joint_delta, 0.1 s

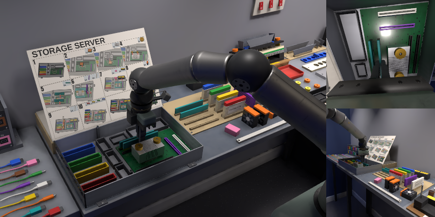R joints -46 53 -26 74 25 59 106, 586 328 48, 0 1 -100, -100 0 0, 5. Torso joints 533. Camera -227 790 825, 68 -46 -57, -53 -85 4

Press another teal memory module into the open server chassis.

R501502501499501499500495
